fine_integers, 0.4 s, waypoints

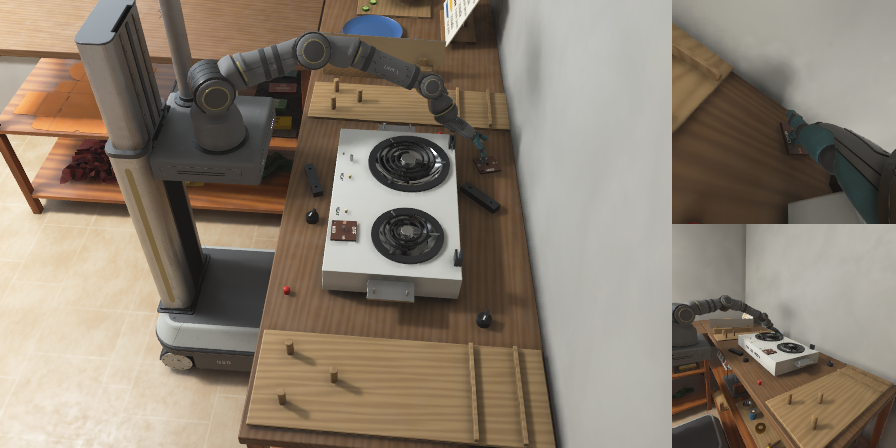R 706 65 10, 4 -2 -100, 90 -44 5, 4, tips 48 86 63, 19 101 99, 3 105 102. Base. Camera 472 -1242 1140, -6 67 -74, 100 8 0
70610,6504,969,26339,16372,419,412,4844,8595,6302,1872,10071,9877,298,10464,10195,0,0,0

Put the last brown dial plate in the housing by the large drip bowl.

68414,9019,834,26579,16517,141,0,4816,8640,6275,1869,9868,9936,424,9463,10517,-4,-5,1
